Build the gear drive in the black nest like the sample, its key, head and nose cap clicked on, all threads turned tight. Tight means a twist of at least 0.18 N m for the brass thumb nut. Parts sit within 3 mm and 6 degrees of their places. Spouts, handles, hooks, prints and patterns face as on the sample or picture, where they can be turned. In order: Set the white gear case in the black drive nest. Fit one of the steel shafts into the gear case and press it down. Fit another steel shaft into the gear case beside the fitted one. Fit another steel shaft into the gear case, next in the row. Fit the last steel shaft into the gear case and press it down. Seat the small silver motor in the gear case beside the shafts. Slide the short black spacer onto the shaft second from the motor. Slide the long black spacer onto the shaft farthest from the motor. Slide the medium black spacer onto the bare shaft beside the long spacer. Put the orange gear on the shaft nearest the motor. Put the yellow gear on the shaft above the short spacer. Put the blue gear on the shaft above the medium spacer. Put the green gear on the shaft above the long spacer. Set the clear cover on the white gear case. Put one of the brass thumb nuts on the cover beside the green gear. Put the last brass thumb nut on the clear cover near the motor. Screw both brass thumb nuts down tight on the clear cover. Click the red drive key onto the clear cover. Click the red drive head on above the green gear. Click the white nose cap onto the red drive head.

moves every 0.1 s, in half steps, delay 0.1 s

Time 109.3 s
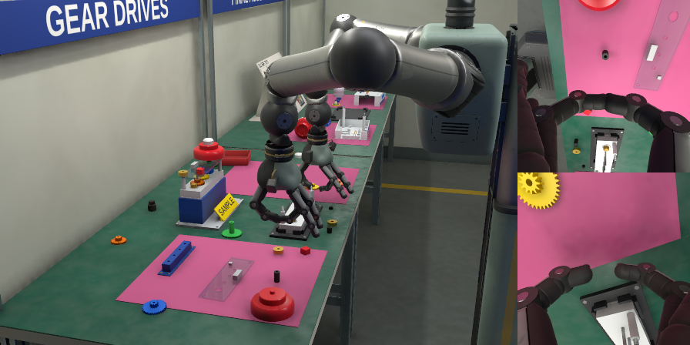C518 R544652665500600501582501443021t500479629i523602629m500518630r477603629e571540721 L511624542499600501404499527000t500509625i523418644m500497627r477419644e542529479

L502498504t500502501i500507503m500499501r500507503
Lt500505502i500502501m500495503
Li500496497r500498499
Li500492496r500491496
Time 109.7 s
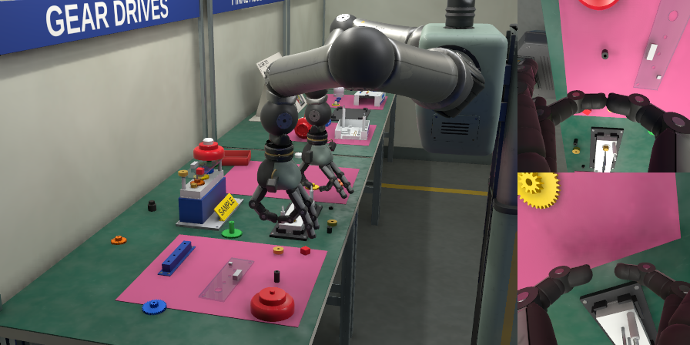C518 R544652665500600501582501443021t500479629i523602629m500518630r477603629e571540721 L511624542499600501404499527001t500513627i523422646m500494629r477425646e541529480

Lt500503502i500475483m500496502r500473483
Lt500499502m500499502
R506500492498508500500 Lt500498501m500500501
R515500475498522500500 Lm500502500
